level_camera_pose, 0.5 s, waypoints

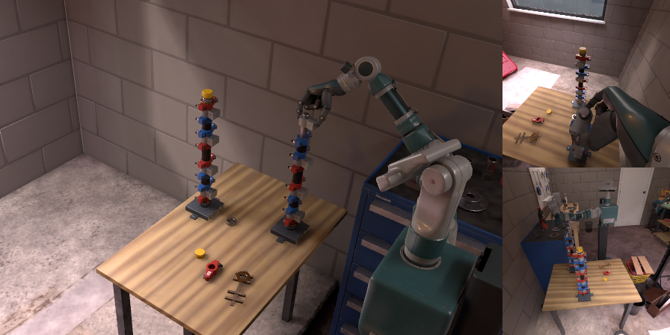R 226 797 1438, -31 86 -40, -79 0 62, 33, tips 16 14 124, 15 78 125, 6 45 63, -11 43 56, -22 42 51. Base. Camera 1248, 4 57 82, 100 -6 0
R556699610469586460421500562033t500500500i500500500m500500500r500500500l500500500 B500500500

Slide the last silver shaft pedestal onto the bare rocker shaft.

R556710610471586459418500558018t503529494i503472493l501499501 B501500500
